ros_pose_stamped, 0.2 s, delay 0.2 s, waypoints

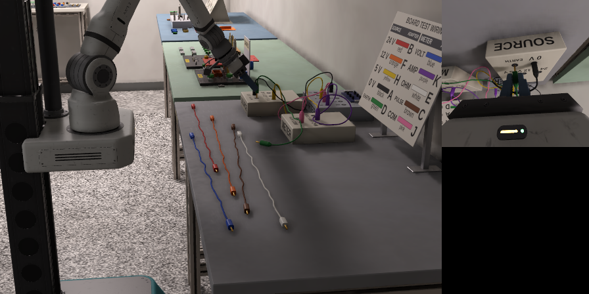R 577 278 91, 64 -2 -77, 4 100 0, 11. Base. Camera 218 -1826 590, 11 94 -32, 99 -12 -1
pose: {position: {x: 0.5767, y: 0.2780, z: 0.0909}, orientation: {x: 0.018, y: 0.940, z: -0.007, w: 0.342}}
gripper: {position: 0.0113}
base: {forward: 0.0000, left: 0.0000, turn_left: 0.000}

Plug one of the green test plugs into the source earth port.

pose: {position: {x: 0.5770, y: 0.2785, z: 0.0832}, orientation: {x: 0.018, y: 0.940, z: -0.006, w: 0.342}}
gripper: {position: 0.0003}
base: {forward: 0.0001, left: 0.0000, turn_left: -0.001}
